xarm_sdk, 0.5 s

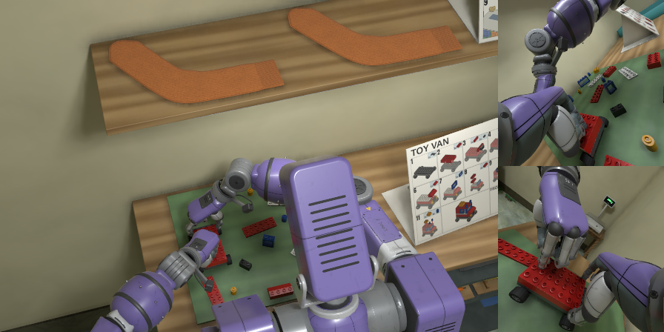R 528 179 840, 0 2 -100, -2 100 2, 39, tips 15 10 124, 15 82 125, 6 45 63, -10 43 56. L 438 179 854, 19 -16 -97, -74 62 -24, 0, tips 21 -44 80, 17 -48 125, 6 -44 74, -10 -40 66. Base. Camera -371 313 2361, 57 -16 -81, -28 -96 0
right.set_servo_cartesian([527.6, 179.5, 840.4, 179.0, -0.1, -179.0])
right.set_gripper_position(342)
right.move_thumb(14.7, 9.9, 124.2)
right.move_index(15.5, 82.2, 125.3)
right.move_middle(6.4, 45.0, 62.8)
right.move_ring(-9.9, 43.3, 55.5)
left.set_servo_cartesian([438.3, 178.6, 854.3, -165.9, 0.0, -130.1])
left.set_gripper_position(0)
left.move_thumb(21.1, -44.1, 80.3)
left.move_index(17.1, -48.2, 124.7)
left.move_middle(6.1, -43.8, 74.4)
left.move_ring(-10.1, -40.4, 66.1)
base.move(0.0, 0.0, 0.0)

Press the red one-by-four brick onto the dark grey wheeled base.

right.set_servo_cartesian([527.5, 179.3, 839.1, 178.9, -0.1, -178.9])
right.set_gripper_position(212)
right.move_thumb(16.5, 38.2, 119.6)
right.move_index(17.8, 56.2, 120.6)
right.move_middle(6.4, 45.0, 62.7)
right.move_ring(-9.9, 43.4, 55.4)
left.set_servo_cartesian([438.5, 179.4, 865.7, -165.8, 0.1, -130.1])
left.move_thumb(21.0, -44.1, 80.4)
left.move_index(17.1, -47.6, 124.6)
left.move_middle(5.7, -43.1, 74.8)
left.move_ring(-10.2, -40.4, 66.0)
